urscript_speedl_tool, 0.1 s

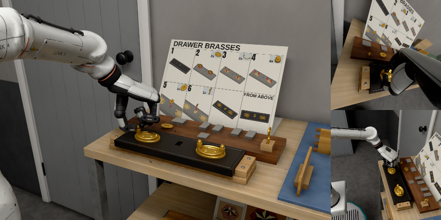R -91 411 879, 1 100 0, 87 -1 49, 0, tips 24 52 155, 26 80 156, 9 63 101, -14 59 91, -30 57 82. Base. Camera 471, -1 37 93, 100 3 0

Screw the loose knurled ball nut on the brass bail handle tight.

speedl(in_tool([0.000, 0.000, 0.000, 0.00, 0.00, 0.00]), a=5)
rq_move(245)
set_thumb([0.000, -0.012, 0.008])
set_index([0.000, 0.000, 0.000])
set_middle([0.000, 0.000, 0.000])
set_ring([0.000, 0.000, 0.000])
set_little([0.000, 0.000, 0.000])
set_base([0.000, 0.000, 0.00])
